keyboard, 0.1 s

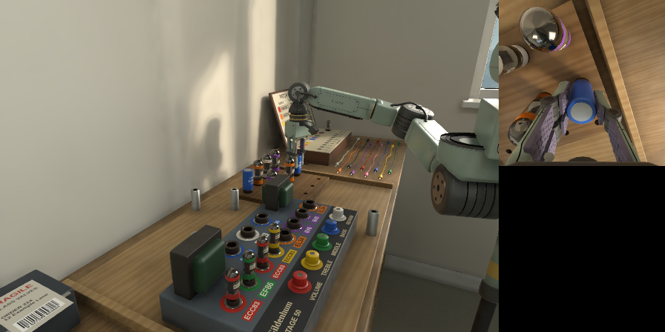R 169 350 1080, 0 100 0, 78 0 63, 32. Base. Camera 432, 0 32 95, 100 1 0

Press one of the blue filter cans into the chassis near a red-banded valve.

> r9 x32
